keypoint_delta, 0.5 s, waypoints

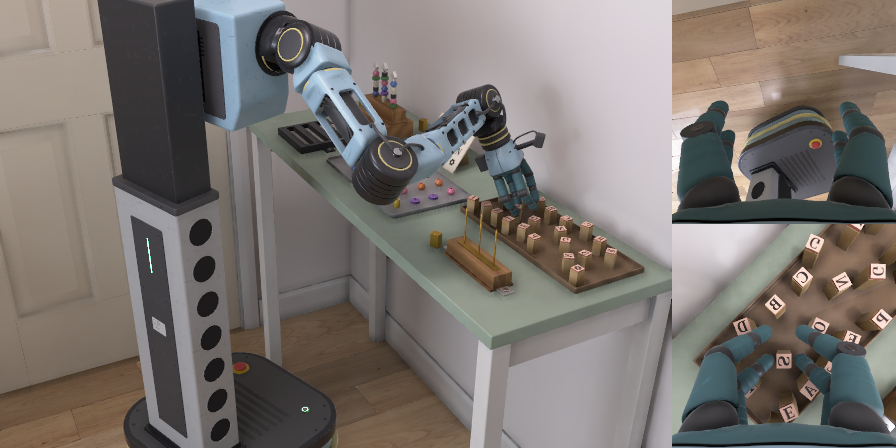R 366 759 1507, 45 88 -15, -32 0 -95, 23, tips 19 -20 131, 19 20 131, -19 20 131, -19 -20 131. L -451 1162 1970, 0 100 0, 96 0 30, 112, tips 19 66 131, 19 -66 131, -19 -66 131, -19 66 131. Base. Camera 1626, -1 47 88, 100 1 0

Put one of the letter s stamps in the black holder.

R500498500492499478507499523t500520493i500472488m500472488r500528488 L500500500500500500500500500 B500500500
